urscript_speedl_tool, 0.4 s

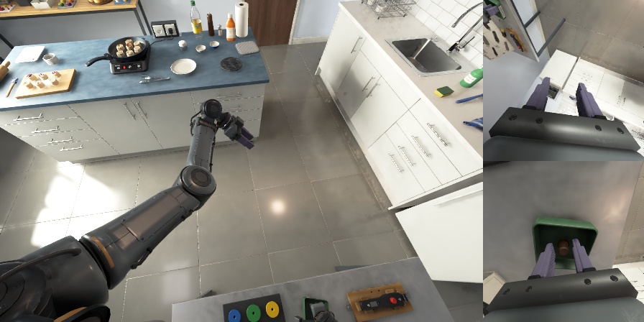R 306 981 -158, 15 99 3, -18 0 98, 36. L 35 657 471, 72 66 -22, 0 32 95, 52. Base. Camera 1012, 0 87 50, 100 0 0

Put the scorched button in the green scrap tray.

speedl(in_tool([-0.007, 0.000, -0.047, 0.00, 0.00, 0.00]), a=5) # right
rq_move(158) # right
speedl(in_tool([0.000, 0.000, 0.000, 0.00, 0.00, 0.00]), a=5) # left
rq_move(114) # left
set_base([0.000, 0.000, 0.000])
